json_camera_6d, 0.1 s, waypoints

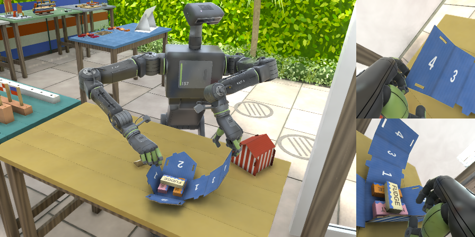R -91 185 1156, 24 95 18, 67 -3 -74, 14, tips 17 27 107, 17 67 108, 6 43 74, -10 40 66, -22 40 59. L 174 122 1128, -10 86 51, -67 -43 60, 34, tips 16 -14 110, 15 -82 111, 6 -44 73, -9 -40 66, -21 -39 60. Base. Camera 1578, 5 -89 -46
{"right": {"position": [-0.091, 0.185, 1.156], "rotation": [0.705, -0.297, 0.644, 0.667, -0.031, -0.744], "gripper": 0.014, "thumb": [0.017, 0.027, 0.107], "index": [0.017, 0.067, 0.108], "middle": [0.006, 0.043, 0.074], "ring": [-0.010, 0.040, 0.066], "little": [-0.022, 0.040, 0.059]}, "left": {"position": [0.174, 0.122, 1.128], "rotation": [-0.736, 0.283, -0.615, -0.671, -0.433, 0.603], "gripper": 0.034, "thumb": [0.016, -0.014, 0.110], "index": [0.015, -0.082, 0.111], "middle": [0.006, -0.044, 0.073], "ring": [-0.009, -0.040, 0.066], "little": [-0.021, -0.039, 0.060]}, "base": [0.000, 0.000, 0.000]}

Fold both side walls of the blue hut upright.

{"right": {"position": [-0.068, 0.184, 1.149], "rotation": [0.705, -0.302, 0.641, 0.651, -0.082, -0.755], "gripper": 0.013, "thumb": [0.017, 0.027, 0.106], "index": [0.017, 0.067, 0.108], "middle": [0.006, 0.043, 0.074], "ring": [-0.010, 0.040, 0.066], "little": [-0.021, 0.039, 0.060]}, "left": {"position": [0.112, 0.082, 1.125], "rotation": [-0.751, 0.277, -0.600, -0.653, -0.443, 0.614], "gripper": 0.033, "thumb": [0.015, -0.014, 0.110], "index": [0.015, -0.079, 0.110], "middle": [0.006, -0.043, 0.074], "ring": [-0.009, -0.040, 0.066], "little": [-0.021, -0.039, 0.060]}, "base": [0.000, 0.000, 0.001]}
